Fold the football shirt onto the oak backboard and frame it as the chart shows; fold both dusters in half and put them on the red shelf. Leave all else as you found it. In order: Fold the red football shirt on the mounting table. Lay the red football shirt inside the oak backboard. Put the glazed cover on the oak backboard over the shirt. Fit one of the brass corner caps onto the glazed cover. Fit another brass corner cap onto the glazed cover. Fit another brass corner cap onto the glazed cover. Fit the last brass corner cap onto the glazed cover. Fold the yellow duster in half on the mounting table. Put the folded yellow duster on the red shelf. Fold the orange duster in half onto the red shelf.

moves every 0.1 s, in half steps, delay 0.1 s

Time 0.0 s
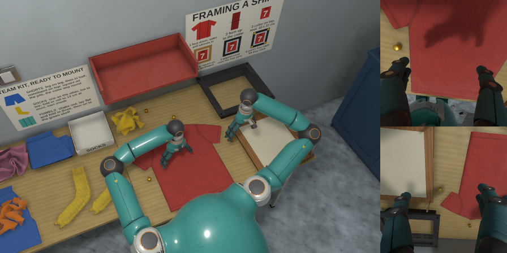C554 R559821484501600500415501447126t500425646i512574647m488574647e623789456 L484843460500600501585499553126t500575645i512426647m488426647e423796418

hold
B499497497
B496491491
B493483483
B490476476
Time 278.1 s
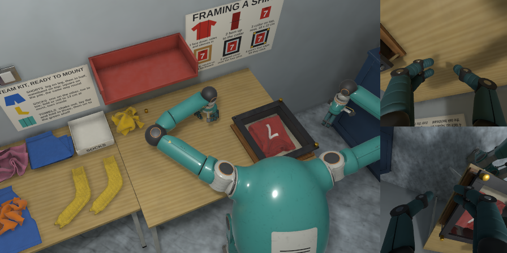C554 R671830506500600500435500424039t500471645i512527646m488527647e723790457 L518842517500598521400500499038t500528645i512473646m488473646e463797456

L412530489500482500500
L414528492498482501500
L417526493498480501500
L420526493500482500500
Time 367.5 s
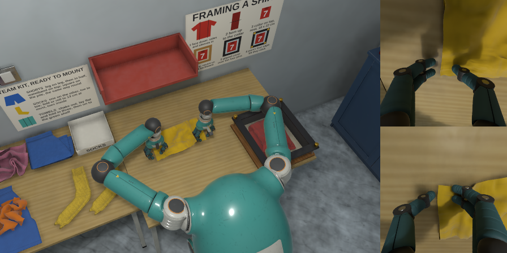C554 R519866507499600500409499459031t500475646i512523646m488523646e593805508 L458862476500600500591500542032t500525645i512477647m488476647e414801417

R495504496t500515495i500489497m500491497
R496504498t500515495i500488497m500490497
R496502498t500496503i500503502m500503502
R496502498t500500501i500499501m500498501
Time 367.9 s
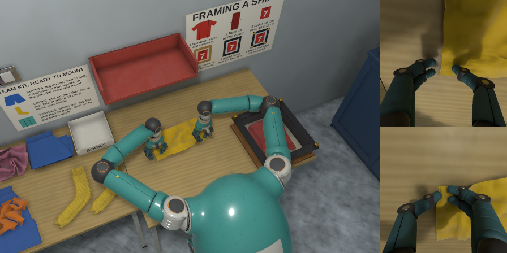C554 R518867506500600500409500459006t500490641i512513644m488515643e592806508 L458863477500600500591500542032t500525645i512477647m488476647e414801417

R495504496t500507498i500493499m500493499
R493506498t500515493i500489496m500489497
R496504498t500512495i500491497
R496504498t500509496i500492497m500492498
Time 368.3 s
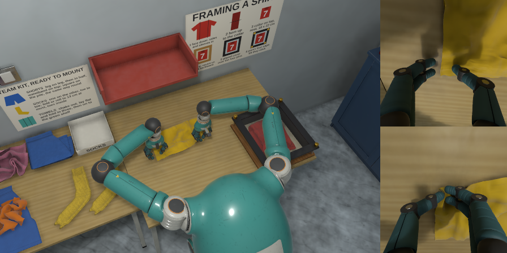C554 R517867505500600500409499459000t500494641i512509643m488509643e591806508 L458862476500600500591500542032t500525645i512477647m488476647e414801417

R496504498t500508497i500493498m500493498
R496504498t500513494i500489496m500490497
R495506496t500514493m500489496
R495506496t500515492i500488494m500488495
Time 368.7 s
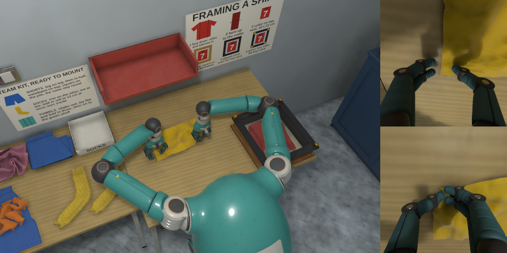C554 R516867505500600500409500459000t500494641i512508644m488508643e590806508 L458862477500600500591500542032t500525645i512477647m488476647e414801417

R496504498i500487494
Rt500516491m500488495
hold
R499506498
hold
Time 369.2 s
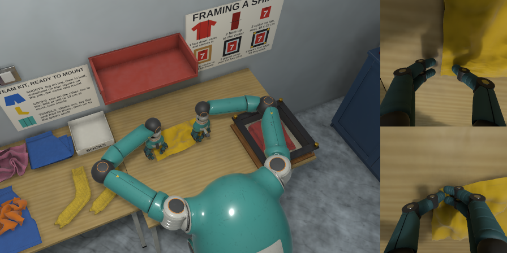C554 R515867505500600500409500459000t500495641i512508644m488508643e589806508 L458862476500600500591500542032t500525645i512477647m488476647e414801417

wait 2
R500498500
R500492500
R500484503
R500478503
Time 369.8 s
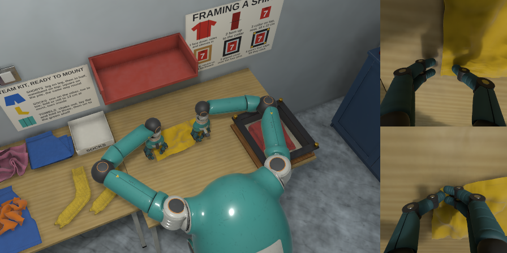C554 R515866505500600500409500459000t500495642i512508644m488508644e589806508 L458863477500600500591500542032t500525645i512477647m488476647e414801417

R499476506
R499476508
R498476511
R495478514
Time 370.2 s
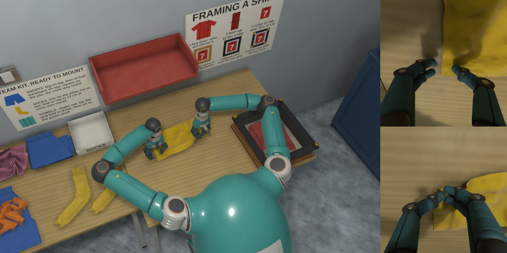C554 R515861506500600500409500459000t500495642i512508644m488508644e589804508 L458863477500600500591500542032t500525645i512477647m488476647e414801417

R492482519
R490484523
R488488524
R490492523
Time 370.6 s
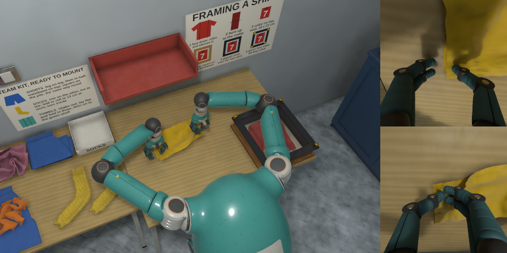C554 R513857511500600500409500459000t500495642i512508644m488508644e587802507 L458863477500600500591500542032t500525645i512477647m488476647e414801417

R492496519
R494496515
R496498511
hold
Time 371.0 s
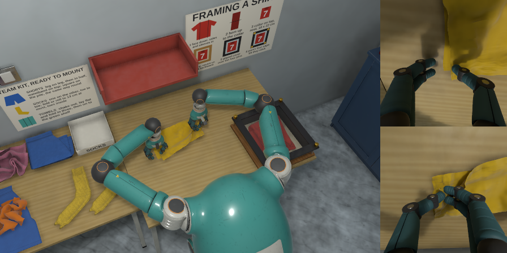C554 R512856515500600500409500459000t500495642i512508644m488508644e585802507 L458863477500600500591500542032t500525645i512477647m488476647e414801417

R500500500
hold
hold
R500502500 L502500499500494500500
R500504497500498500500 L503498498500488500500t500499500m500501500e502490499
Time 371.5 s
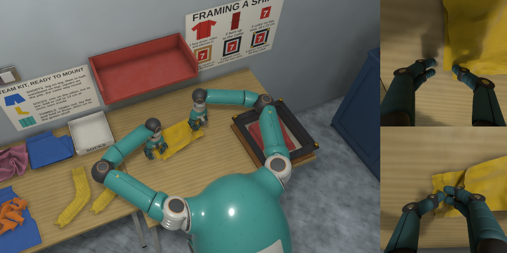C554 R512856515500600500409500459000t500495642i512508644m488508644e585802507 L458863477500600500591500542032t500525645i512477647m488476647e414801417

R500504497 L505498496500484500500
R502504499500498500500 L505496496500482500500i500501500
R502504499500498500500 L504498495500480500500t500499500m500501500
R500506497500496500500 L506498495500478500500
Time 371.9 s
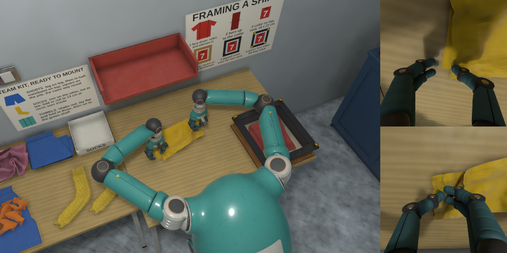C554 R512856514500600500410500457000t500495642i512508644m488508644e585802507 L459862476500600500585500553030t500524645i512477647m488477647e414800416

R502506496500496500500 L506498495500474500500t500496499i500504499m500503499
R502508496500496500500 L508496494500472500500t500499500i500501500m500501500
R502508496500496500500 L510498493500470500500t500497499i500504499m500503499
R501508494500496500500 L510498493500466500500t500499500i500501500m500502500
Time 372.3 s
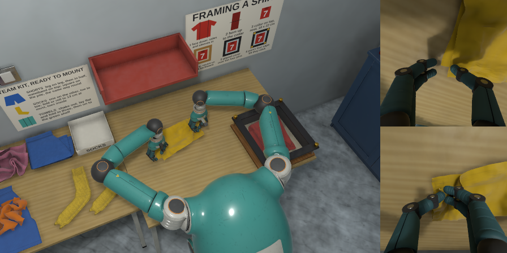C554 R512858514500600500411500455000t500495642i512508644m488508644e586803507 L461861474500600500572500569026t500522645i512479647m488479646e414799416

R500506497500496500500 L508500494500464500500t500497499i500503499
R500506497500494500500 L510500493500464500500t500499500i500501500
R500508497 L510502493498466501500t500498500i500502500m500501500
R502508496500496500500 L509502496498468501500t500499501i500501500
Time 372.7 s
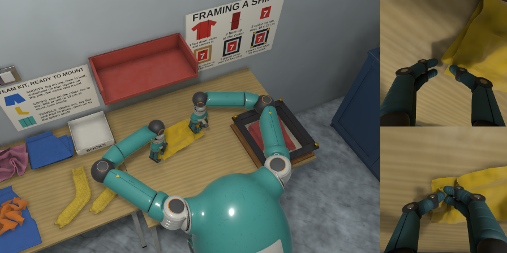C554 R512859513500600500413500451000t500495642i512508644m488508644e586804508 L463861473500600500551500586022t500520645i512481646m488481646e414799416

R502506496500496500500 L509502496500468500500t500498500i500502500m500502500
R500506497500496500500e500494500 L508502494500470500500t500500501i500500501e500494500
R500506497500496500500 L506504495500474500500t500498500i500502500m500502500e503490500
R500504497500496500500 L506504495500476500500t500501500i500499500m500499500e500498500
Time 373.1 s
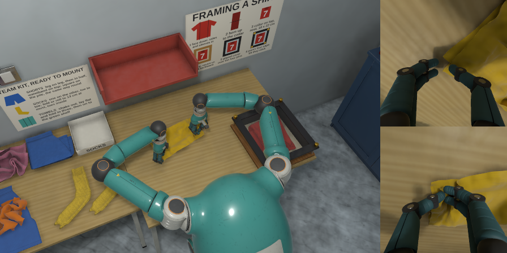C554 R512861512500600500414500449000t500495642i512508644m488508644e586804508 L464862472500600500530500595020t500519645i512482647m488482646e415799417

L505504496500478500500t500500501i500501500m500500501e501500502
R500502500500498500500 L504502499500482500500t500501500i500499500
R502506499500498500500 L505504496500484500500m500501500
R500502500 L503502498500486500500
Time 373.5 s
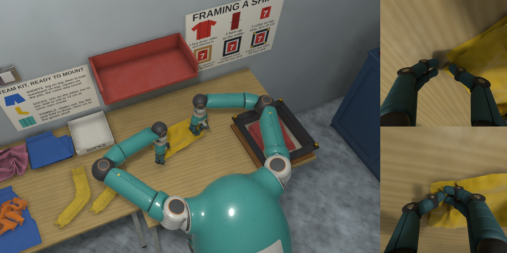C554 R513862512500600500415500447000t500495642i512508644m488508644e586804508 L466863471500600500515500599020t500519646i512483647m488482647e415798417

L502502499500492500500
Lt500499500
Li500501500
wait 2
L503502500
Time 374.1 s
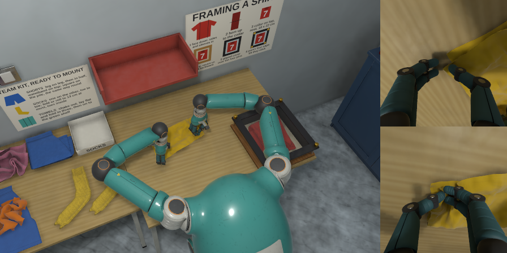C554 R513862512500600500415500447000t500495642i512508644m488508644e586805508 L466863471500600500510500600018t500518645i512483647m488483646e415798417

L506506501
L507508502
L507506502
L503504500
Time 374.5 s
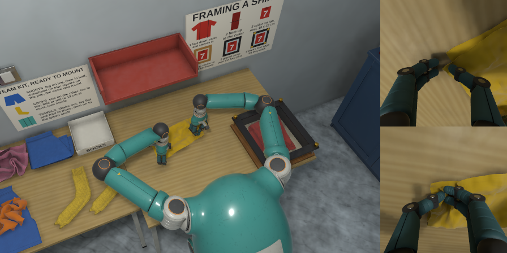C554 R513862512500600500415500447000t500495642i512508644m488508644e586805508 L467864471500600500510500600018t500518645i512483647m488483646e416798418

hold
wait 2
L500502500
L500504500
L500504500
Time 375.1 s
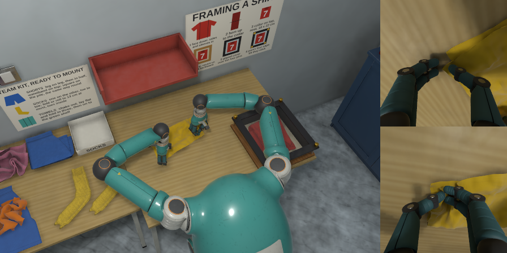C554 R513862512500600500415500447000t500495642i512508644m488508644e586804508 L467865471500600500510500600018t500518645i512483647m488483646e416799418

L500504500
L500506500
L500506500
L500506500t500501500
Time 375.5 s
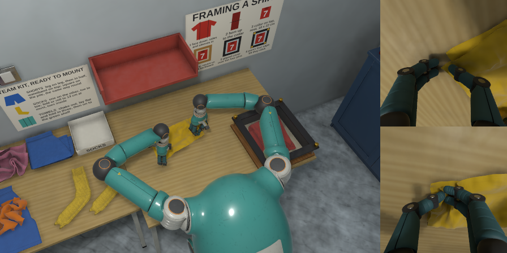C554 R513862512500600500415500447000t500495642i512508644m488508644e586804508 L467866471500600500510500600018t500517645i512483647m488483646e416799419

Lt500501501
Lt500502501
hold
Li500499500
Lt500499500i500501500m500501500
L500506497t500496499i500504499m500504499
L500504497t500492497i500507498m500506498
Lm500506498
Lt500492497i500506498m500506498
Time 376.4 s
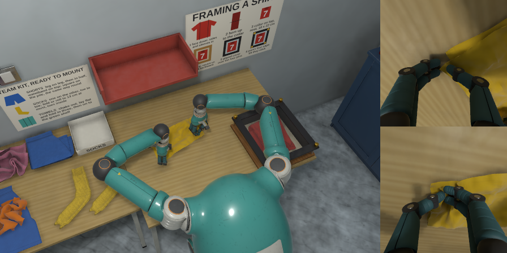C554 R513862512500600500415500447000t500495642i512508644m488508644e586805508 L467866471500600500510500600008t500512643i512487645m488487645e416799418

L500504500t500497499i500503499m500503499
Lt500499500i500502500m500502500
L500502500t500501501i500500501m500500501
L500504500t500502502i500499501m500499501
Lt500503502i500498501m500498501
Lt500502501i500499501
L499504498
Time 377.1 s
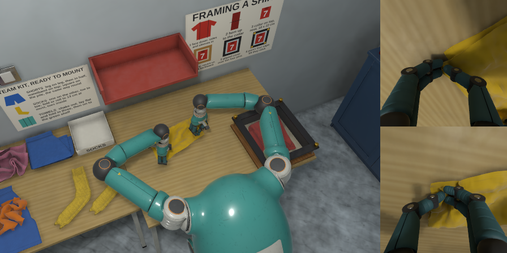C554 R513862512500600500415500447000t500495642i512508644m488508644e586804508 L467866471500600500510500600001t500509643i512491644m488491644e416800419

Lt500499500i500501500m500501500
Lt500497499i500503499m500503499
L500504497t500492497i500506498m500506498
Lt500492497i500507498m500507498
Lt500487494i500510496m500511496
Lt500486492i500512495m500512495
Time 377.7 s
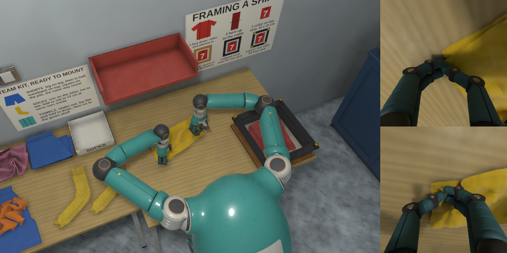C554 R513862512500600500415500447000t500495642i512508644m488508644e586805508 L467866470500600500510500600000t500504641i512494643m488494643e415800418

L499504498t500486492i500513494m500511495
Lt500489494i500510496m500510496
L500502500
L498504501
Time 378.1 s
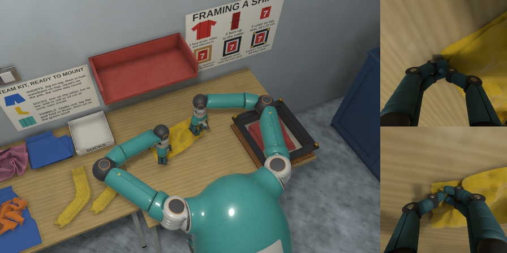C554 R513862512500600500415500447000t500495642i512508644m488508644e586804508 L467867470500600500510500600000t500498639i512499642m488499642e415800418

Lt500489494i500510495m500510496
hold
Li500511495
L500504500t500488493
Lm500510495
hold
hold
L498502501
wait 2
L500496500
L498490501
L498482504m500511495
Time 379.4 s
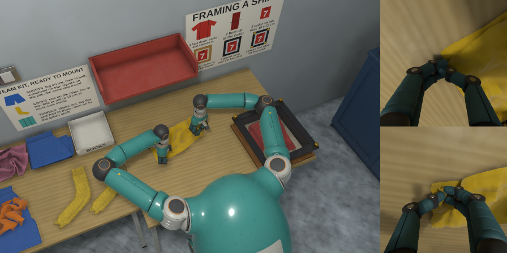C554 R513862512500600500415500447000t500495642i512508644m488508644e586805508 L467866470500600500510500600000t500498640i512500643m488500643e415800418

L496480505t500488493
L489482506i500512495
L485488506t500487492i500512494
L482492506m500511494
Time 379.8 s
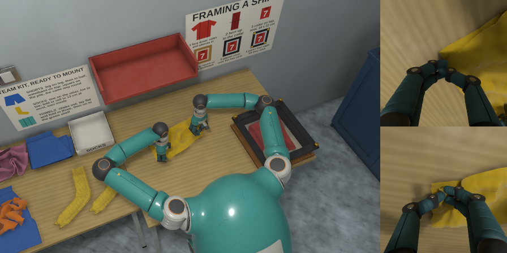C554 R513862512500600500415500447000t500495642i512508644m488508644e586804508 L466863471500600500510500600000t500498640i512500643m488500643e415798417

L486496505m500512494
hold
hold
L503498500500494500500t500486492
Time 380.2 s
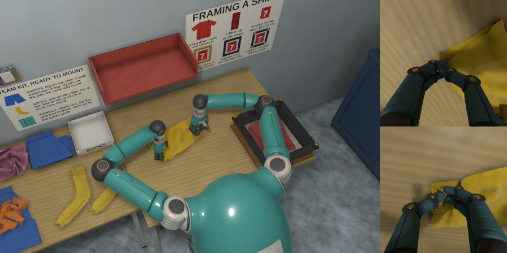C554 R513862512500600500415500447000t500495642i512508644m488508644e586804508 L464861472500600500510500600000t500498640i512500644m488500643e415798416

L504494499500488500500t500489494i500510495m500509495
L506492501500484500500t500495497i500505498m500504498
L508492501500480500500t500506501i500496501m500495501
L508494501500478500500t500516504i500487503m500486503
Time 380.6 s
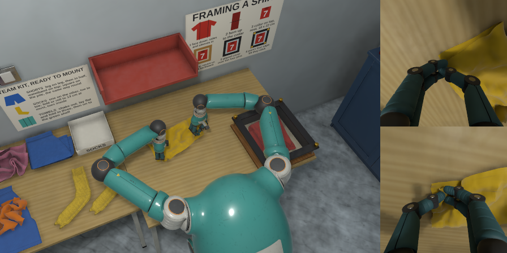C554 R513862512500600500415500447000t500495642i512508644m488508644e586804508 L464860472500600500502500600000t500498641i512500644m488500644e415797417

L510494500500474500500t500514504i500489503m500489503
L513496500500470500500t500518504i500485503m500485503
L513496500500468500500t500509502i500492501m500492502
L513498500500468500500t500508501i500492500m500492501
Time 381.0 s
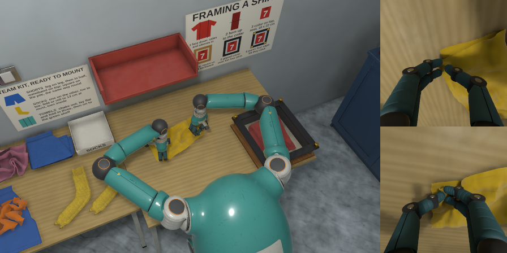C554 R513862512500600500415500447000t500495642i512508644m488508644e586804508 L467859472500600500482500598007t500512644i512488647m488488646e416797418

L513500500501468502500t500505501m500495500
L513504500501470502500t500505500i500496500m500495500
L511508502500472500500i500497500
L510514503500476500500t500502500
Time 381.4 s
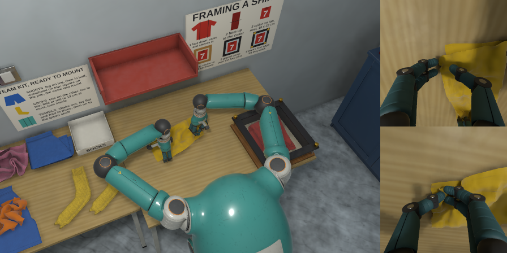C554 R513862512500600500415500447000t500495642i512508644m488508644e586804508 L469859472500600500459500591023t500520645i512481647m488481647e417796420

L508520501500480500500e506498508
L507520500500482500500e506500508
L506516501500486500500m500500499
L503510500500492500500
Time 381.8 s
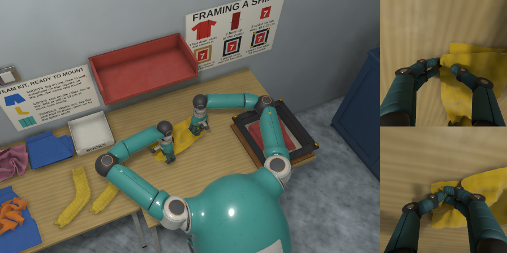C554 R513862512500600500415500447000t500495642i512508644m488508644e586805508 L471863473500600500445500583026t500522645i512479647m488479647e418797422

hold
hold
hold
L500504500
L500506500
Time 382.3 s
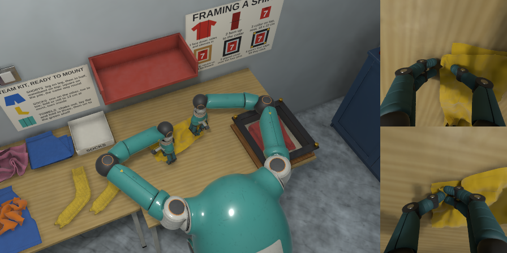C554 R513862512500600500415500447000t500495642i512508644m488508644e586805508 L472864473500600500442500581026t500522645i512479647m488479646e418797422

L500506500
L500506500
L500506500
L500506500
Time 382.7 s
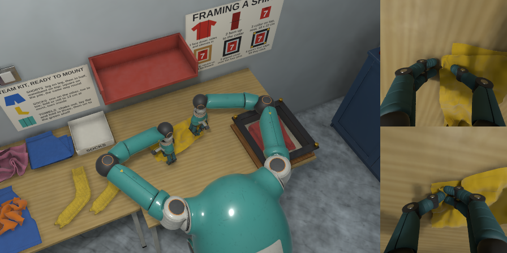C554 R513862512500600500415500447000t500495642i512508644m488508644e586805508 L472865473500600500442500581026t500522645i512479647m488479646e418798422

hold
Lt500501501
L502506499
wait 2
L498506501t500499500i500502499m500501500
L498506504t500495499i500505499m500504500
L496506505t500499500i500502500m500501500
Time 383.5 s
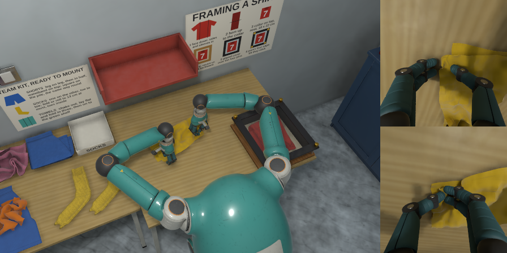C554 R513862512500600500415500447000t500495642i512508644m488508644e586805508 L472865473499600501442499581025t500522645i512479647m488479646e418798422

Lt500494499i500505499m500505499
L497504502t500500501i500502500m500502500
L496504505t500498500i500503499m500503499
Lt500491497i500508497m500508497
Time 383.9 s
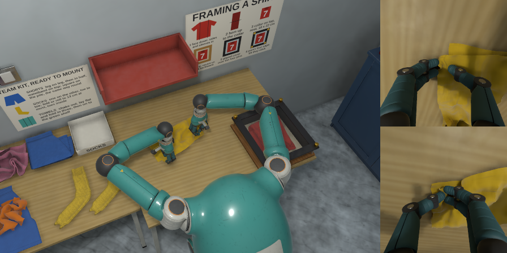C554 R513862512500600500415500447000t500495642i512508644m488508644e586805508 L471866474500600500442499581016t500516644i512484646m488483646e418798422

L497504502t500483492i500515494m500515494
L495504504t500480490i500517493m500517493
L496504505t500485493i500513495m500515495
L496504505t500491497i500509497m500509497
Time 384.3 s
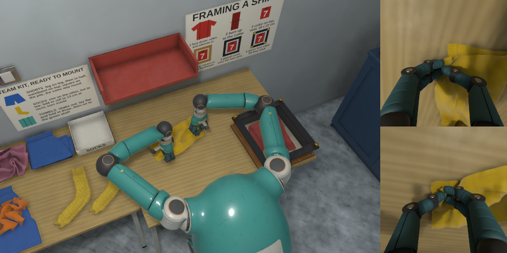C554 R513862512500600500415500447000t500495642i512508644m488508644e586805508 L470866475500600500442500581000t500502638i512495642m488494642e418799423

L496504505i500509497m500507498
Lt500492497i500510497m500507498
L497506502t500491496i500511496m500508497
Lt500490495i500512496m500509497
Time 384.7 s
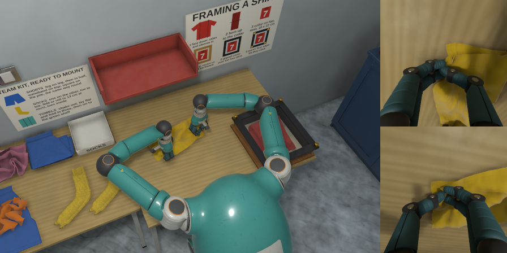C554 R513862512500600500415500447000t500495642i512508644m488508644e586805508 L470866476500600500442500581000t500500639i512496642m488498642e418799423

Li500512495m500509496
Lt500489494
Li500513495m500509496
hold
Lt500488493i500513494
Li500513494m500510495
Lt500487493
hold
L498504501
L498496501t500487492i500514493
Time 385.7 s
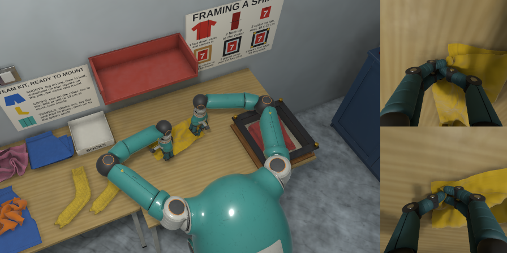C554 R513862511500600500415500447000t500495642i512508644m488508644e586805508 L470866476500600500442500581000t500500640i512497644m488500643e418799423

R498498501 L498490501m500511494
L498484501t500487492
L498480501
R500498500 L498478501
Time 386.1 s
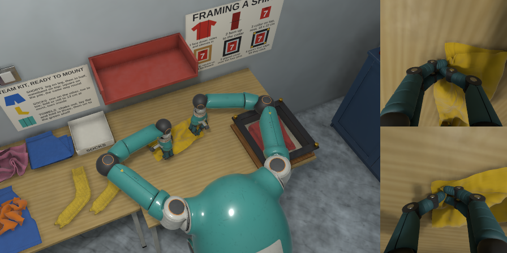C554 R512862512500600500415500447000t500495642i512508644m488508644e586805508 L469863476500600500442500581000t500499640i512499644m488500643e418798423

R499498498 L494484502
L485490504
R498500497 L478494504499500498500
R496500498 L475498504
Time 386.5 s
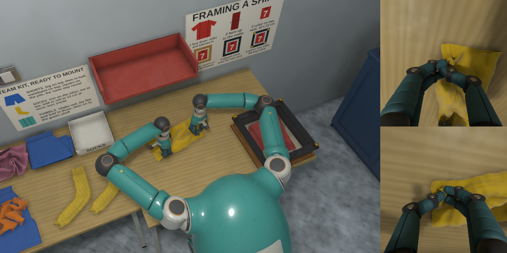C554 R512861511500600500415500447000t500495642i512508644m488508644e586805508 L467860477500600500442500581000t500499640i512499644m488500643e418797422

R496502498 L478502504
R498504497 L482508503
L488512501
R499506498m500487494 L491512502
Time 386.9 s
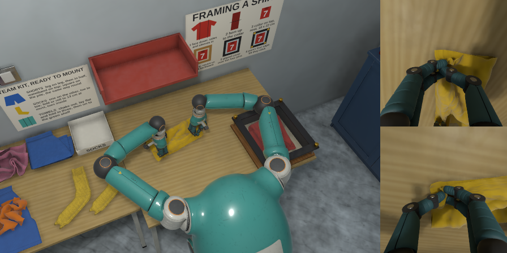C554 R512862511500600500415500447000t500495642i512508644m488508644e585805508 L463861477500600500442501581000t500499640i512499644m488500643e417797420

L494510502
hold
hold
hold
R503500500t500513493i500489495m500489495 L503500498t500489494i500511495m500510496
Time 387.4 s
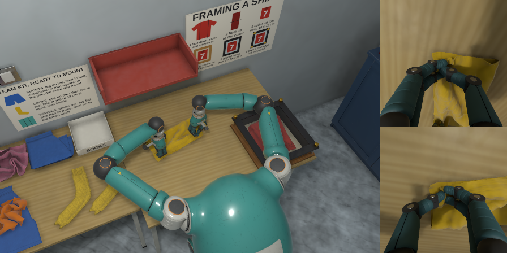C554 R511863511500600500415500447000t500495642i512508644m488508644e585805508 L462862478500600500442500581000t500499640i512499644m488500643e416798419

R504500502500498500500t500512494i500490496m500490496 L505500496t500498499i500503499m500501499
R505502504t500508497i500493498m500493498 L504500495t500510504i500492502m500492503
R505502504t500497501i500501501m500501501 L504500495t500513505i500490503m500489503
R507500502t500490503i500506502m500506502 L504500495t500517505i500487503m500487503
